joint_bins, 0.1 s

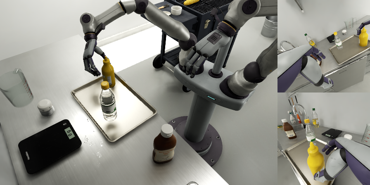R joints 31 34 70 -143 -68 130, 575 -353 109, -16 60 -79, 97 26 0, 77, tips 17 4 137, 27 98 138, 6 96 138, -16 93 134. L joints -46 3 105 -40 52 54, 423 65 268, 4 -16 -99, -99 12 -6, 80, tips 17 -6 138, 27 -101 139, 5 -104 138, -17 -105 134. Camera 1025 349 768, -49 -49 -72, -70 72 -1

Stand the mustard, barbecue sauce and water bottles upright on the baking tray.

130 130 110 126 115 136 233 128 128 128 128 127 128 128 128 128 128 131 127 140 127 134 128 112 133 213 128 128 128 128 128 128 128 128 128 128 128 128
